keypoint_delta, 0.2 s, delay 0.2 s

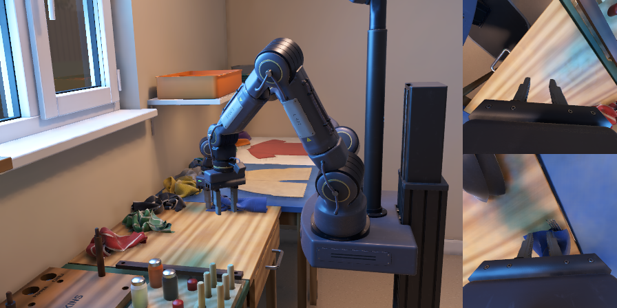R -96 575 1637, 0 100 0, 63 0 77, 27. L -33 462 1267, 0 100 0, -90 0 -43, 39. Base. Camera 1353, -1 23 97, 100 4 0

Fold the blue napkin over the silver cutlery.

R500502500497501497503501504 L500500500 B500500500
